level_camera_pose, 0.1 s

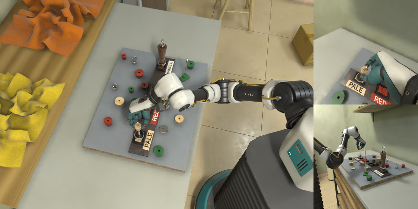R -70 1022 519, -6 93 -37, -99 0 15, 8, tips 15 32 124, 16 65 125, 6 44 63, -10 43 56, -22 42 51. Base. Camera 1162, 0 86 52, 100 0 0
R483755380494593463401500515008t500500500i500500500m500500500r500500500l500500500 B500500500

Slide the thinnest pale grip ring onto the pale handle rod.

R483765380494593463401500515000t501505499i500494499
